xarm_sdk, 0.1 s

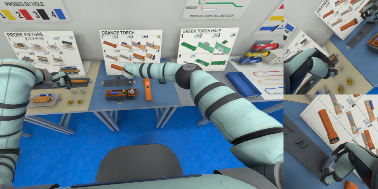R 623 47 828, 0 3 -100, 100 0 0, 26, tips 13 13 91, 13 67 91, 5 37 58. L 465 339 968, 0 0 -100, -100 0 0, 2, tips 13 -29 105, 13 -50 106, 5 -37 62. Base. Head -4 48. Camera 140 -3 1348, 56 -5 -83, -7 -100 1
right.set_servo_cartesian([623.2, 47.0, 827.9, 179.9, -1.8, 90.0])
right.set_gripper_position(278)
right.move_thumb(13.2, 13.1, 90.6)
right.move_index(13.4, 67.3, 91.4)
right.move_middle(5.2, 37.0, 57.7)
left.set_servo_cartesian([465.1, 339.2, 967.6, 179.9, -0.2, -90.2])
left.set_gripper_position(20)
left.move_thumb(12.8, -28.7, 104.8)
left.move_index(13.5, -49.8, 105.8)
left.move_middle(5.4, -36.7, 62.5)
base.move(0.0, 0.0, 0.0)
head.move(-3.8, 48.4)

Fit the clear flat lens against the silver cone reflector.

right.set_servo_cartesian([623.0, 46.2, 836.6, 179.9, -1.8, 90.0])
right.set_gripper_position(120)
right.move_thumb(13.2, 16.9, 89.7)
right.move_index(14.0, 62.9, 90.7)
right.move_middle(5.2, 37.0, 54.9)
left.set_servo_cartesian([465.2, 339.3, 967.5, 179.9, -0.2, -90.2])
left.set_gripper_position(19)
left.move_thumb(13.0, -28.8, 104.9)
left.move_middle(5.3, -36.0, 62.0)
